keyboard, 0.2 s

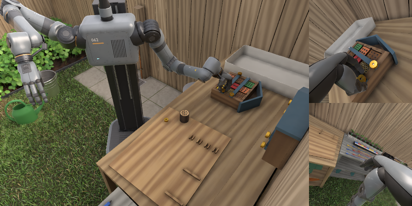R -518 593 727, 1 100 0, 37 0 -93, 96, tips 17 -13 122, 29 106 123, 6 107 125, -18 107 121. L 361 846 998, 0 100 -1, -87 -1 -50, 24, tips 17 -27 124, 25 -68 124, 6 -67 124, -13 -40 67. Base. Camera 946, -4 68 73, 100 5 0

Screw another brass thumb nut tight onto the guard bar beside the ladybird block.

L> w1 x8 thumb 0 -2 0 index 0 3 0 middle 0 4 0
